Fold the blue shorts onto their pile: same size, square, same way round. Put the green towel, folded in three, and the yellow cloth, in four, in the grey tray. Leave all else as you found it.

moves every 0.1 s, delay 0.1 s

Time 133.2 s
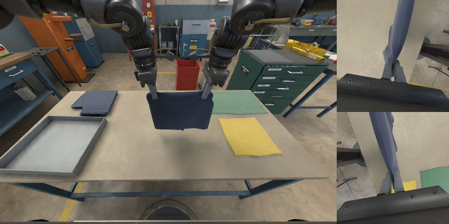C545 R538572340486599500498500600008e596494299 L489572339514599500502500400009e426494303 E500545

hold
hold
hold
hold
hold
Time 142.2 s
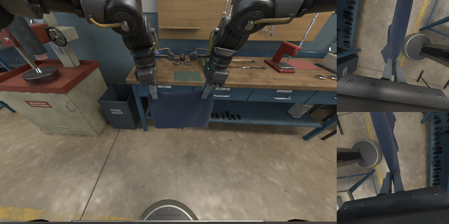C545 R538572340486599499498500600008e596494299 L489572339514599500502500400008e426494303 E500545

B518500500
B512500500
B507500500
hold
hold
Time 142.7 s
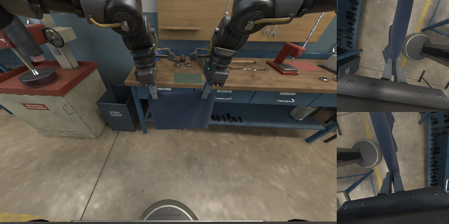C545 R538572340486599499498500600008e596494299 L489572339514599500502500400008e426494303 E500545

hold
hold
hold
R500500500 L500500500
hold
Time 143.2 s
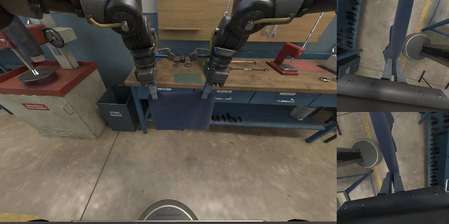C545 R538572340486599500498500600008e596494299 L489572339514599500502500400008e426494303 E500545

hold
hold
hold
hold
hold
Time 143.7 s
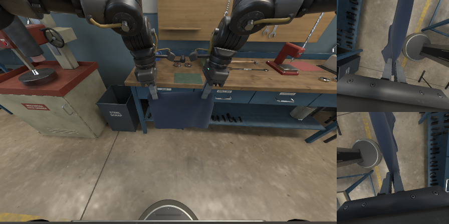C545 R538572340486599500498500600008e596494299 L489572339514599500502500400008e426494303 E500545

hold
hold
hold
hold
hold
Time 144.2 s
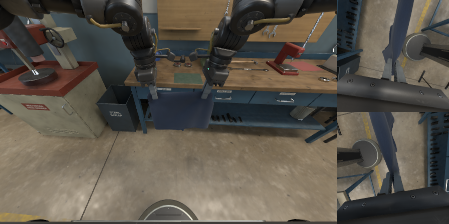C545 R538572340486599500498500600008e596494299 L489572339514599500502500400008e426494303 E500545

hold
hold
hold
hold
hold
